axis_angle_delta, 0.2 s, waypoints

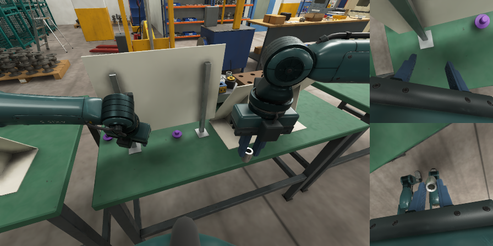R 360 -152 213, 0 0 -100, 6 -100 0, 23. L 475 167 125, 44 14 -89, -9 -98 -20, 60. Base. Head 0 40. Camera 114 0 506, 76 0 -65, 0 -100 0

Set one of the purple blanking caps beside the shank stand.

right position: 0.0 0.0 0.0; rotation: 0.96 0.29 0.05 0.1; gripper: 0.0
left position: 2.9 -4.4 -1.8; rotation: -0.17 -0.75 0.64 10.1
head: 0.0 -0.1
